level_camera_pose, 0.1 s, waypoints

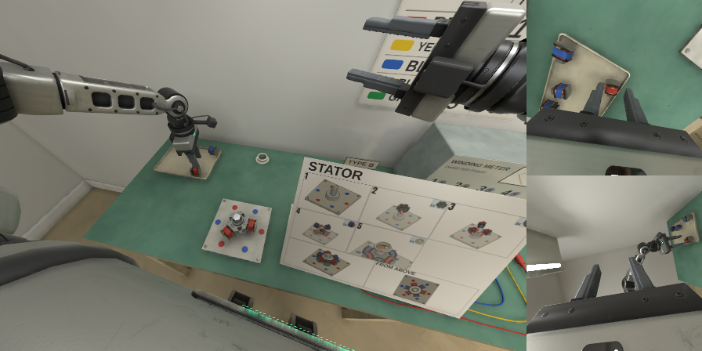R 145 84 294, -79 0 62, 0 100 -1, 50. L -233 442 428, 1 100 -1, 9 -1 -100, 36. Base. Head 18 51. Camera 1303, 0 78 63, 100 0 0
R536521323421500562500600499050 L442611357501600499509499400036 B500500500 E500500

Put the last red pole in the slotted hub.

R536521323421500562500600501050 L442614357501600500508500400036 E500498
